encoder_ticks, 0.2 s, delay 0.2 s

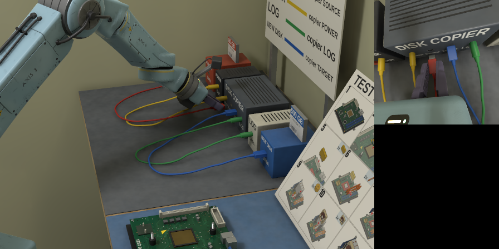R joints 22 50 7 87 -104 36 -73, 705 -296 50, 46 -62 -64, -80 -60 1, 15. Torso joints 488. Camera -570 -725 723, 82 33 -47, 36 -93 -1
2297,2615,2128,3036,866,2459,1212,15,488

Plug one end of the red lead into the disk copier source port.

2301,2623,2130,3016,883,2457,1188,0,488
